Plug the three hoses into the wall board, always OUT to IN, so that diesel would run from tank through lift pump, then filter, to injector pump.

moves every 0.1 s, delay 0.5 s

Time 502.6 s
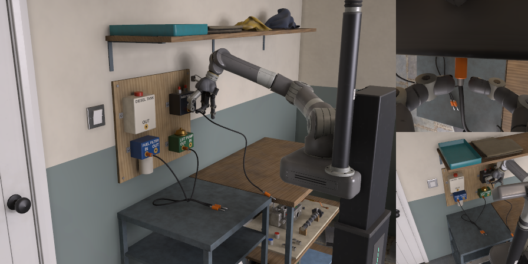C515 R493607733455589493554533577020t500477658i530620661m500521660r470622659e611583710

R525495486
R530495485500505499500i500504496e533498497
R534497485500511499500i500504496
R536499486501515498500
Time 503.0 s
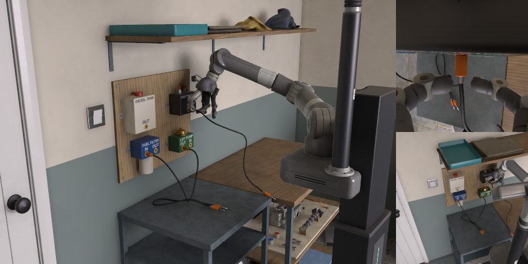C515 R494607732455589493554533577023t500476657i530622659m500522660r470624657e612582710

R537499488501518497500e540479488
R536499489501520496500i500503497e536477486
R535500490501521496500e532474484
R534502490501521496500i500503497e529471482
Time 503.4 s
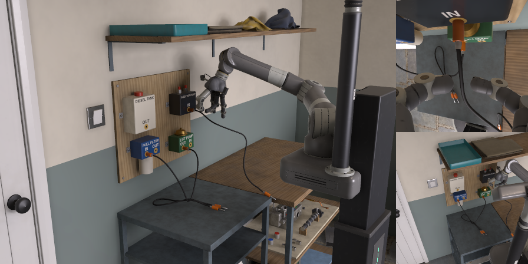C515 R506606726455589496558533574022t500476658i530622660m500522660r470624657e624582709

R534503491500522496500e525468480
R532506492499522495500e520467479
R531509492498522495500i500503497e514468479
R530511492497523495500e511469480
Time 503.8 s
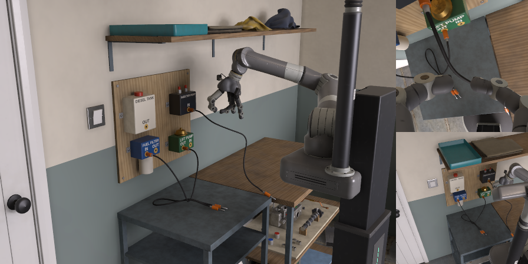C515 R524605721460591513581528552022t500476658i530621660m500522660r470624657e646571702

R529513493497523495500e507470481
R528515494496523495500i500503497e504472482
R527518495495523495500e501475483
R526519495495523496500i500503497e500479485
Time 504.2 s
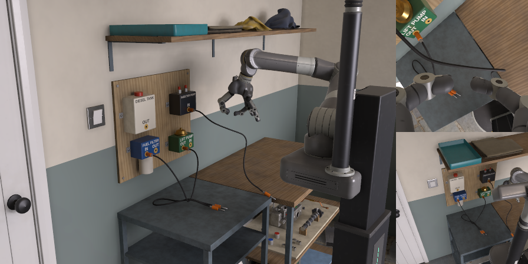C515 R539608717472593524595523520022t500476658i530621661m500522660r470624657e656557693

R525520496494523497500i500503497e500482487
R524521495493523498500i500503497e500486489
R524523496494524498500i500507494e500490492
R522524496494524499500
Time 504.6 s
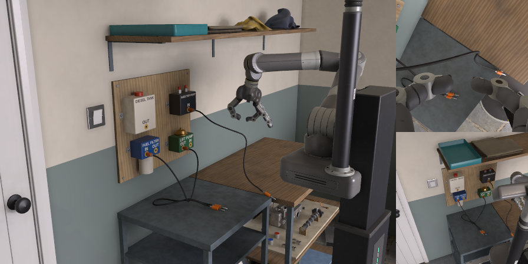C515 R551614715486596526598517488022t500476658i530619662m500522660r470624657e658548687

R521524496493523500500i500508493
R520525496493523500500i500503497
R518527495494523501500e504501498
R515528495494523502500e506505500
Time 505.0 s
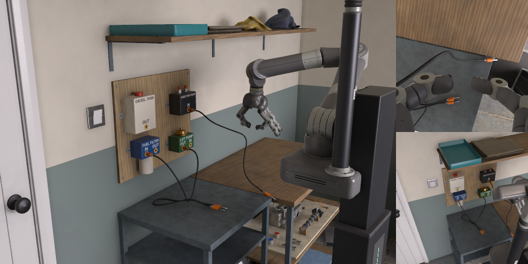C515 R562624713499598520587511453022t500476658i530617663m500522660r470624657e659540681

R513528494495523503500e505506501
R511529494496523503500e505506502
R508531494496523503500e504507503
R505532493496523504500e503509504
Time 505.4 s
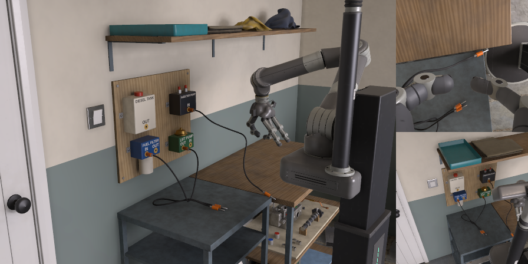C515 R572635711504599509564505423022t500476658i530625657m500522660r470624657e659537678

R502533493497523504500e502509506
R499533492498522504500e500510508
R496534492499521504500e498511509
R495534491499521504500e496511510
